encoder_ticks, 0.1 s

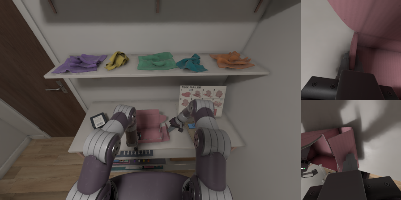R joints 10 54 28 69 39 45 -45, 487 -163 70, -8 47 -88, 4 -88 -47, 0. L joints -16 53 37 96 17 -48 3, 488 116 29, 67 3 -74, 4 -100 0, 13. Torso joints 785. Base. Camera 22 -2 865, 72 -1 -70, -1 -100 0
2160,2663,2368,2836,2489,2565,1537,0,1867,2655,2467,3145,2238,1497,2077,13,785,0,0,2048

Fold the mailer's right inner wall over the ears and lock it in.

2158,2665,2365,2833,2489,2571,1541,0,1866,2673,2475,3131,2232,1469,2076,4,784,0,0,2048
